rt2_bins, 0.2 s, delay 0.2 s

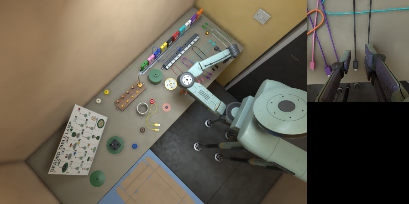R 464 -368 82, 23 -5 -97, -32 -95 -3, 27. Base. Camera 564 418 1440, 10 -21 -97, -87 -49 1

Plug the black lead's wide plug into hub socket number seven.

0 115 125 127 133 149 127 198 128 128 128
